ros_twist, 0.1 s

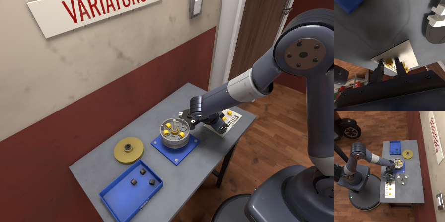R 433 33 19, -2 -57 -82, 100 -3 0, 32. Camera 108 459 631, 63 -32 -71, -51 -86 -6

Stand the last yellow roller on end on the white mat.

twist: {linear: {x: 0.000, y: 0.000, z: 0.000}, angular: {x: 0.00, y: 0.00, z: 0.00}}
gripper: {position: 0.001}
